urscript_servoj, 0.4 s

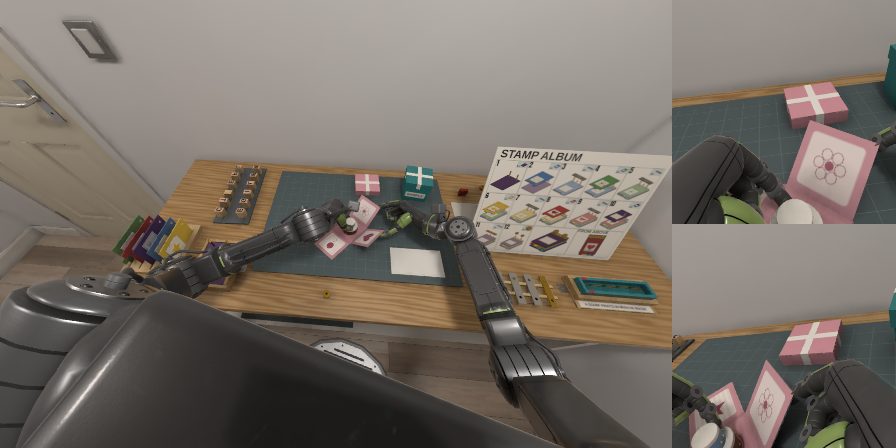R joints 28 13 -30 73 78 -52 6, 517 27 53, -29 79 -54, 94 34 0, 58, tips 15 -3 124, 15 97 126, 6 44 74, -10 40 66, -22 40 59. L joints 19 35 -45 114 5 -67 91, 484 120 47, 24 -45 -86, -89 -45 -2, 14, tips 17 -27 124, 15 -66 125, 7 -45 63, -10 -43 56, -22 -42 51. Torso joints 456. Base. Head 19 55. Camera 90 24 614, 54 19 -82, 33 -95 0
servoj([0.4966, 0.2255, -0.5185, 1.2779, 1.3584, -0.9059, 0.1041]) # right
rq_move(100) # right
set_thumb([0.015, -0.003, 0.124]) # right
set_index([0.015, 0.097, 0.126]) # right
set_middle([0.006, 0.044, 0.074]) # right
set_ring([-0.010, 0.040, 0.066]) # right
set_little([-0.022, 0.040, 0.059]) # right
servoj([0.3388, 0.6040, -0.7777, 1.9946, 0.0873, -1.1708, 1.5917]) # left
rq_move(219) # left
set_thumb([0.017, -0.027, 0.124]) # left
set_index([0.015, -0.066, 0.125]) # left
set_middle([0.007, -0.045, 0.063]) # left
set_ring([-0.010, -0.043, 0.056]) # left
set_little([-0.022, -0.042, 0.051]) # left
set_torso([0.456])
set_base([0.000, 0.000, 0.0000])
set_head([0.3327, 0.9598])

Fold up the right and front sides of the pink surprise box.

servoj([0.5122, 0.2127, -0.6033, 1.3993, 1.1803, -0.8829, 0.3116]) # right
rq_move(127) # right
set_thumb([0.015, 0.007, 0.125]) # right
set_index([0.015, 0.089, 0.127]) # right
set_middle([0.006, 0.044, 0.072]) # right
set_ring([-0.010, 0.040, 0.064]) # right
set_little([-0.021, 0.040, 0.058]) # right
servoj([0.3368, 0.6007, -0.7796, 1.9889, 0.0813, -1.1663, 1.5939]) # left
rq_move(255) # left
set_thumb([0.017, -0.040, 0.121]) # left
set_index([0.017, -0.051, 0.121]) # left
set_little([-0.021, -0.042, 0.052]) # left
set_base([0.000, 0.000, -0.0005])
